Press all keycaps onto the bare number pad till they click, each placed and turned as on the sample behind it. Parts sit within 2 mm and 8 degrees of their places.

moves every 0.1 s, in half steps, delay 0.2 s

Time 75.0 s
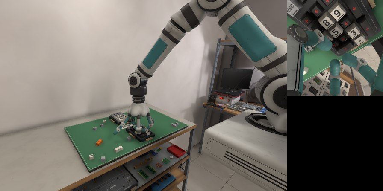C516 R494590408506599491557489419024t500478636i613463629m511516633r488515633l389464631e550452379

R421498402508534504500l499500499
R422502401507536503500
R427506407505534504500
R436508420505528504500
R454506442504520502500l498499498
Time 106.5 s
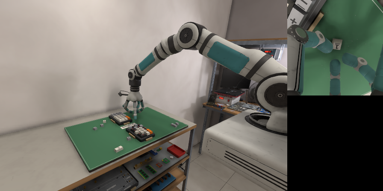C516 R483593473500600500591500542022t500481633i611464631m511515632r489515632l387463629e545480409

R503510500t500502499i501500499m499499500r501499500
R502504499t500505499m497496500r503496500
R503500498
Rt500505500m497496500r503496500
Rt500504500m497496500r503496500
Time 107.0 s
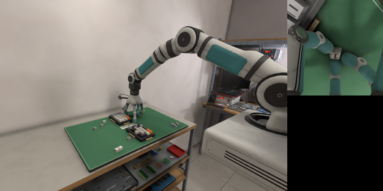C516 R483598473500600500591500542021t500482633i613463629m511515632r489515632l387463629e544483410

Rt500501499i501500499m499499499r501499499l501500501
R503498500t500501498i499500501m499498498r501498498l505502504
R503492500i497501502r501498497l506502505
R503482498500498500500t500502498i497501503m499499498l506502505
R505464489500490500500r501499498l505502504
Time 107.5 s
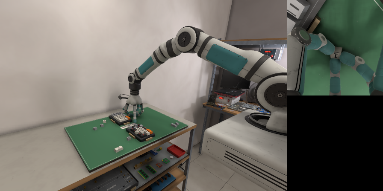C516 R483598473500600500591500542014t500485633i611464631m509512633r491512633l388464630e544483410

R505450477500476500500i495501503l505502504
R509454457500452500500i497501502
R513468439500430500500
R515480428500416500500i497501502l502500501
R516488422500408500500
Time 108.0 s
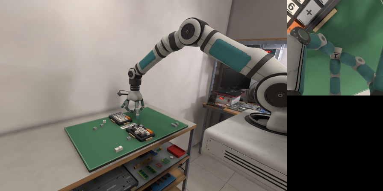C516 R484591470500600500584500554015t500485632i606466635m509512633r491512632l396466636e546474406

R517492420500404500500
R517494417499404498500
R518496418499406498500
R517498420500406500500
R517500420500404500500
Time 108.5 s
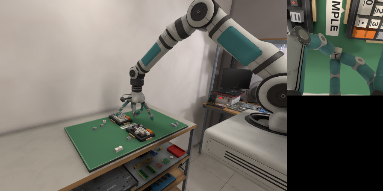C516 R487587449499600501517499599015t500485632i602467638m509512633r491512632l398467638e549461395

R515502418499404498500
R515504418499404498500
R517504420499406498500
R517504424499412498500
R514506434498422501500
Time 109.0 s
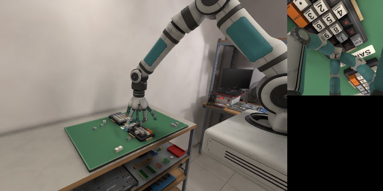C516 R491588425500600501426499567015t500485632i602467638m509512633r491512632l398467638e552453384

R511504453498444501500
R506502471500466500500
R505500487500484500500
hold
hold
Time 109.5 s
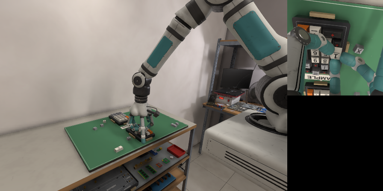C516 R494589409500600501401499512015t500485632i602467638m509512633r491512632l398467638e553449377

R503506500499498498500
R503514500r501499500
R502514499500498500500t500501500m499500500r501500500
R502510499t500499500m500501500r500501500
R504506499m501501500
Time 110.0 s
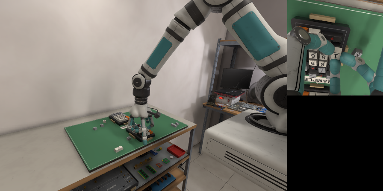C516 R494591409500600500400500508015t500485632i602467638m509512633r491512632l398467638e552450378

Rt500498500r499501500
Rt500498500m501501500r499501500
R502498499t500498500m502502500r498502500
R499494498500500503500t500498500
R494490499500500507500i502499499l498499499
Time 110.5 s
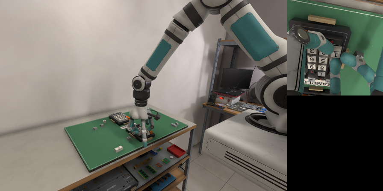C516 R495593409500600500400500508017t500484632i602467638m510513633r491513633l398467638e551451378

R484490502500500514500i506498495m500501500l494498495
R475494503502500520500i508497494l492498494
R482500503502500516500i508498494l492498494
R496508501i506498495
R500512500l497499497
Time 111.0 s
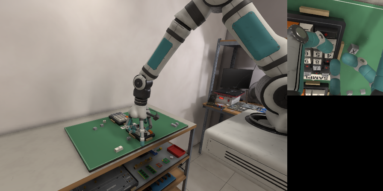C516 R491591409493600500401493508022t500481633i605466636m511515633r489515633l395466636e553450378

R503514500
Ri502499498l499500499
R500508500t500497504l498499498
Rl498499498
Rt500496506i501500499l496499496
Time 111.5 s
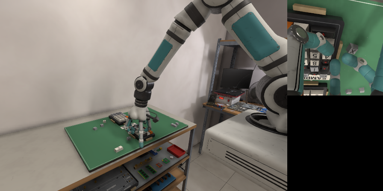C516 R490593409488599501401488508020t500483629i611464631m511515633r489515633l391465633e552450379

R500506500
R500494500t500495507
R498482501l498499498
R488484504500498500500t500496505
R473488510500494500500t500499501
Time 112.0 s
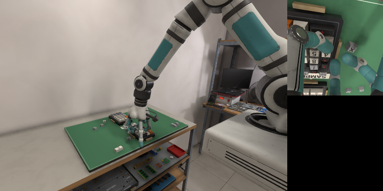C516 R489592409488599501401488508022t500481634i613463629m511515633r489515633l390465632e552450378

R442490519500488497500t500502497l496499497
R414488527499484496500t500503496
R394490531500480493500l498499498
R388492535500478493500
R389496534501480494500
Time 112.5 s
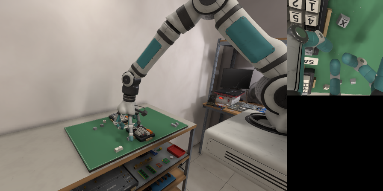C516 R474589414491600500400491498022t500480633i613463629m511515633r489515633l388464630e547455380

R395500532501482494500
R405502528502482496500
R415504526503484498500
R427504522503486498500
R448504517502490499500
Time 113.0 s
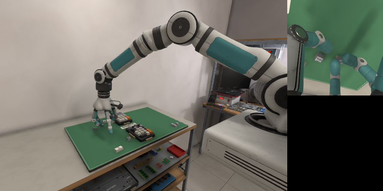C516 R445589423498600499402498479022t500481633i613463629m511515633r489515633l387463629e530476385

R468502510500494500500
R486498505
hold
hold
R503512498
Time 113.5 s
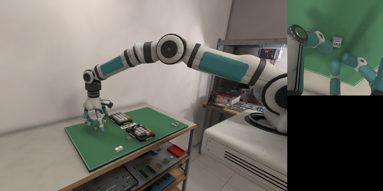C516 R434591426500600499404500473022t500481633i613463629m511515633r489515633l387463629e522493387

R502526496
R502532496
R503526498
R503518498
R503510498t500502500m499499500r501499500
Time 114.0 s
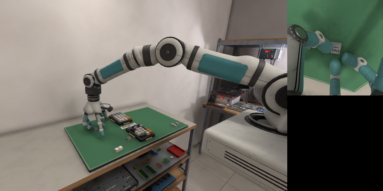C516 R434596426500600500404500473022t500481633i613463629m511515633r489515633l387463629e521496387

Rt500505500m497496500r503496500
Rt500505500
Rt500505500m497496500r503496500
R503498500m497496500r503496500
Rt500502498i499500501m499498498r501498498
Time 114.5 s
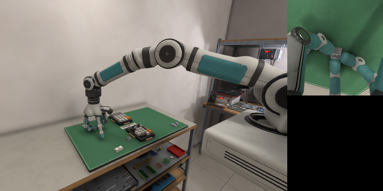C516 R434599425500600500404500473015t500485633i613463629m509513633r491513633l387463629e521497387

R503498500i496501504l503501503
R504492499i495502505l504502504
R507480500l505502504
R518462502500504500500i497501503
R535450505500508500500
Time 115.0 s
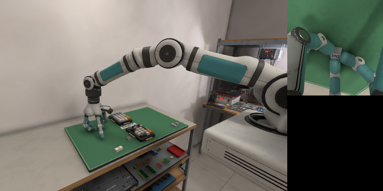C516 R434598425500600500404500473015t500485633i609464632m509512633r491512633l390464632e521497387

R567450509500512500500l505501503
R597458512497516500500
R616472516497520500500
R625486517496522498500i499500500l502501502
R629496516496522498500
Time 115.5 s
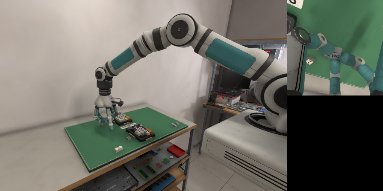C516 R451587428499600499401499484015t500485633i607465634m509512633r491512633l397466636e530478387

R628502517496522498500i499500501l501501501
R619506516497520500500i496501503
R605508514497518500500
R577508509497514500500i499501501
R548504505499508498500i499501501
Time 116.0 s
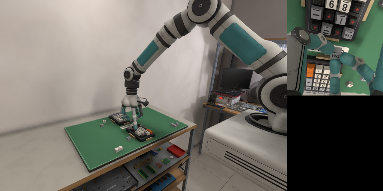C516 R484587432499600496400499504015t500485633i605466636m509512633r491512633l398467638e547459389

R523500501499504498500
Ri499500500m498499499r502499499
R503498500
hold
Ri499500500
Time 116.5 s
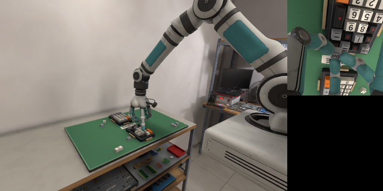C516 R493588433499600495400500510015t500485633i602467638m509512633r491512633l398467638e552456390

hold
R503504500
R503516500496500501500
R503522500t500501499m499499499r501499499
R503518500t500500501m500499500r500499500
R503508498t500499500m500501500r500501500
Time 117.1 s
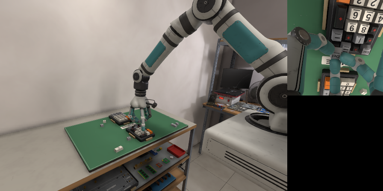C516 R493590433499600493400500510015t500485633i601467638m509513633r491512633l398467638e551457391

R503502498m501501500r499501500
R502500499t500498499m501502500r499502500
hold
R500496500t500497500m502503500r498503500
R498490501500500503500m503504501
